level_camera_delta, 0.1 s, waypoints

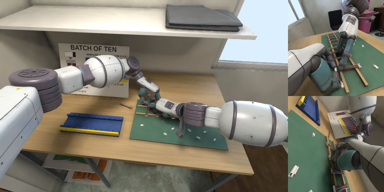R 103 612 478, 3 89 45, -79 -25 56, 0, tips 45 96 117, 40 136 149, 7 49 80. L 35 618 530, 0 92 -40, -99 4 11, 3, tips 24 -41 133, 27 -74 135, 9 -55 88. Base. Head 0 46. Camera 630, 0 71 70, 100 0 0

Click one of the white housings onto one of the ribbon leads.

R504519500496501492500t500500500i505479505m500500500 L500502504500499500497t501496499i501504498m500500494 B500500500 E501500
